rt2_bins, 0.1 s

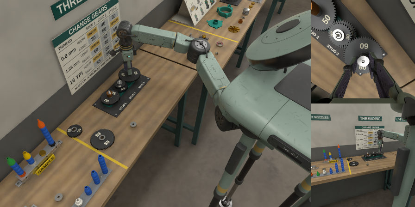R 844 43 89, 0 0 -100, 88 -47 0, 29. Base. Camera -24 648 1015, 48 -44 -76, -68 -73 0

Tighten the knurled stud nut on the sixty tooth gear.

0 128 128 128 128 128 86 214 128 128 128
